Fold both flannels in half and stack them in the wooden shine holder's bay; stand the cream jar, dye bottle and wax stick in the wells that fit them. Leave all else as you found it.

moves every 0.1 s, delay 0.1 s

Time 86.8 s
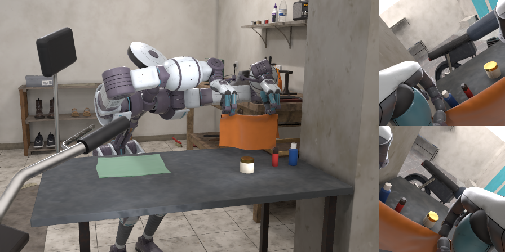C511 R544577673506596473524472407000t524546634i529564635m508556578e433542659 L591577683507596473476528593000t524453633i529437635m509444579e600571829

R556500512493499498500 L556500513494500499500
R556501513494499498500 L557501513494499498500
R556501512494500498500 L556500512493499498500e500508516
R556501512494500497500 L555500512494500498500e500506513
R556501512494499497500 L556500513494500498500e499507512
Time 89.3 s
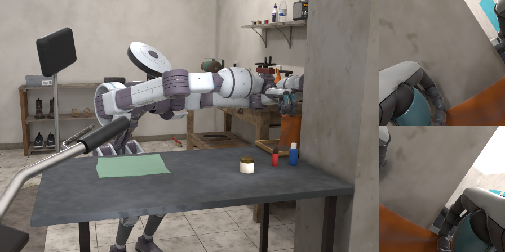C511 R607580683514584447521445419000t524546634i529564635m508556578e486547693 L655581694514584447479555581000t524453633i529437635m509444579e600584843

R495517518503500501500 L495517519503500501500
R495518519505500501500 L494518519505500502500
R495520518506500502500 L496520518506500502500
R496521517507500502500e502504502 L496521517507501502500e498497513
R496521517508500503500e503504502 L496521518509501502500
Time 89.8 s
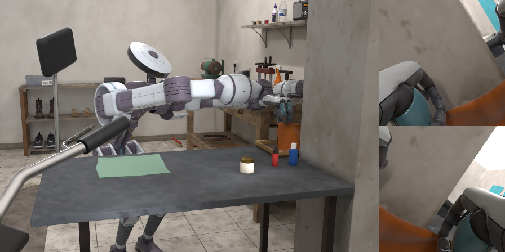C511 R605590692513587452522450416000t524546634i529564635m508556578e487553692 L652591703513587452478550584000t524453633i529437635m509444579e599586852

R495520517509501503500 L496519517509500502500
R495520516510501503500 L496521516510500503500
R496520514510500502500 L496521515510500503500
R497519513510500502500 L496519514510500503500i500507496
R497518512509500503500 L497518512509500502500
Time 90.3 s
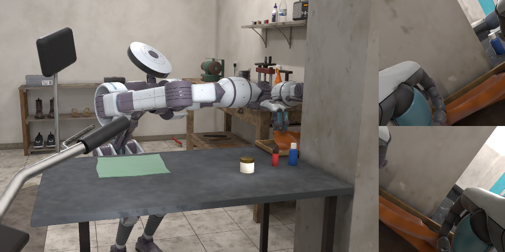C511 R603602701509594466523465409000t524546633i529564635m508556578e488558692 L650602712509594466476535591000t524452633i529438635m509444579e598585857

R497517512508500503500 L497517511509500502500t501493497
R497518511509500502500 L497518511509500502500
R497517510509500502500 L497516510508500502500
R498510506 L498510506505500502500
Lt502492496
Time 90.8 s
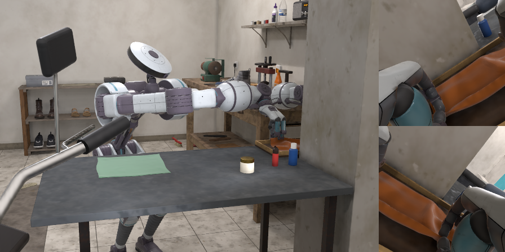C511 R601612709504598483525482405000t524546633i529564635m508556578e489565691 L648612719505598482475518595000t523453633i528438634m509444579e598585857

hold
hold
hold
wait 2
R499499499 L499499499
hold
